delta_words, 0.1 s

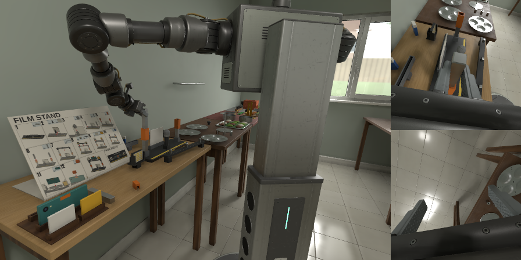R 474 48 1370, 0 100 0, -99 0 -13, 110. L -246 182 1059, 38 50 78, 90 1 -44, 19. Camera 417, 1 23 97, 100 -4 0

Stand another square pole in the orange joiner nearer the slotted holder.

R right 0 L down 6 close 19
